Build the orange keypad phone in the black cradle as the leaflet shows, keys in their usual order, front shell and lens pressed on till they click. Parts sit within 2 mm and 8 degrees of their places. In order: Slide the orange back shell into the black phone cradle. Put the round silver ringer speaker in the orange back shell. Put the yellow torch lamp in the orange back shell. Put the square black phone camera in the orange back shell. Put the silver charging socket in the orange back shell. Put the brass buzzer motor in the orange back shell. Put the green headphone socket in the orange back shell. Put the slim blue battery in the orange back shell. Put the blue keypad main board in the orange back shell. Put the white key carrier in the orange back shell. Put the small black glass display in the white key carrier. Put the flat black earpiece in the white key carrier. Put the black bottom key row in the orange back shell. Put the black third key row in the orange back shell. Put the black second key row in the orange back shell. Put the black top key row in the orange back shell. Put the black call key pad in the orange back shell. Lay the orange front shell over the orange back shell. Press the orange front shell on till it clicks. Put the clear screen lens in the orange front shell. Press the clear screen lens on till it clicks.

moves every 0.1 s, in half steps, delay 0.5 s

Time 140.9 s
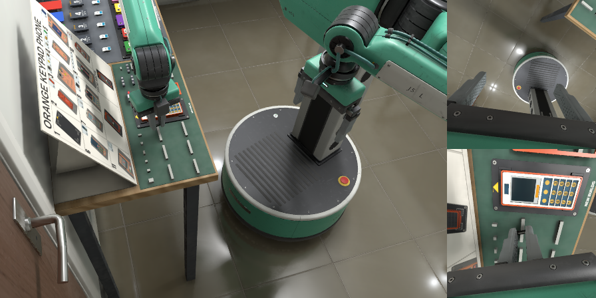C553 R474717425501600501583499555013e451640513 L561665391500600499439500579110e641627348

R489498516500462500500
R489498516500464500500e498498512
R487498516500464500500e496496512
R487498516500464500500e498496512
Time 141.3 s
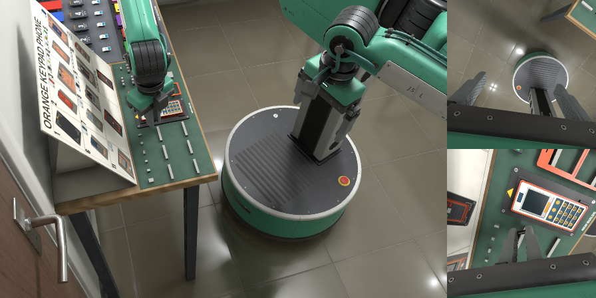C553 R471717428501600501565499576013e450640517 L561665391500600499439500579110e641627348

R489500516500464500500
R489500518500462500500
R489496516500462500500
R489500516500464500500
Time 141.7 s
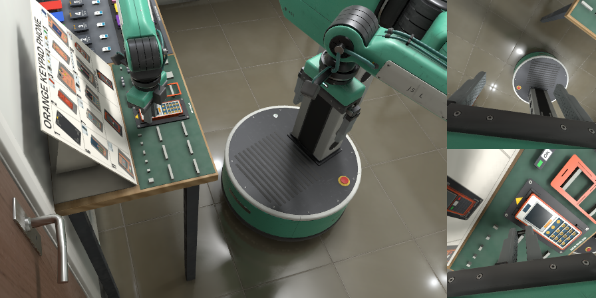C553 R468717431500600501541499591013e449640520 L561665391500600499439500579110e641628348

R489502516502464500500
R492502515502464500500
R494504511500464500500
R497506508498470500500
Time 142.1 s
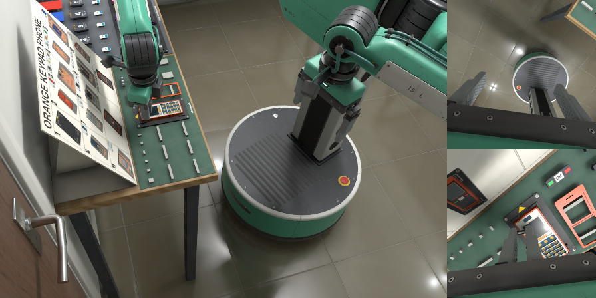C553 R466717434500600501514499599013e448639523 L561665391500600499439500579110e641627348

R499506504500480500500
R500506502500490500500
R500506500
hold
